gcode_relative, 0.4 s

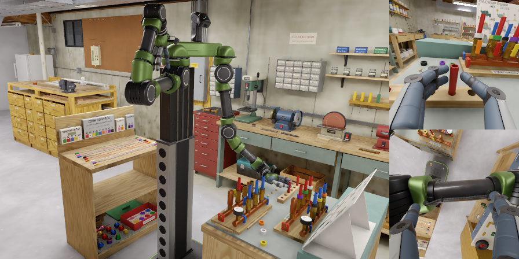R 144 -380 1643, 0 0 -100, 39 -92 0, 126, tips 0 -75 146, 12 74 147, -12 74 147. L 547 284 943, 99 -7 -8, -7 -100 0, 21, tips 0 20 145, 12 -18 146, -12 -18 147. Base. Camera 1153 -1351 1733, -61 74 -27, 76 64 3

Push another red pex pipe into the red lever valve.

T2 G91 G1 X0.0 Y0.0 Z0.0 A0.0 B0.0 C0.0 S0.0
T2 M100 (thumb) 0.0 -6.3 0.5
T2 M100 (index) 0.0 4.8 0.6
T2 M100 (middle) 0.0 6.0 0.7
